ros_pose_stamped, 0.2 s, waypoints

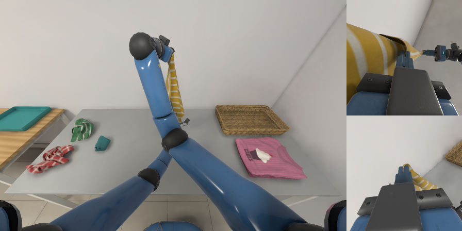R 705 19 1464, 91 -32 -25, -40 -83 -39, 2. L 702 26 1174, 55 25 79, -83 18 52, 2. Base. Head 0 42. Camera 114 0 1601, 74 0 -67, 0 -100 0
right_pose: {position: {x: 0.7049, y: 0.0192, z: 1.4642}, orientation: {x: -0.737, y: 0.288, z: -0.611, w: 0.023}}
right_gripper: {position: 0.0020}
left_pose: {position: {x: 0.7018, y: 0.0256, z: 1.1740}, orientation: {x: 0.096, y: 0.305, z: 0.632, w: 0.706}}
left_gripper: {position: 0.0020}
base: {forward: 0.0000, left: 0.0000, turn_left: 0.000}
head: {pan: 0.000, tilt: 0.734}

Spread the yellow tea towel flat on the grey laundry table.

right_pose: {position: {x: 0.7051, y: 0.0124, z: 1.4640}, orientation: {x: -0.730, y: 0.317, z: -0.598, w: 0.089}}
right_gripper: {position: 0.0000}
left_pose: {position: {x: 0.6998, y: 0.0264, z: 1.1759}, orientation: {x: 0.095, y: 0.325, z: 0.619, w: 0.709}}
left_gripper: {position: 0.0000}
base: {forward: 0.0000, left: 0.0001, turn_left: 0.000}
head: {pan: 0.000, tilt: 0.736}
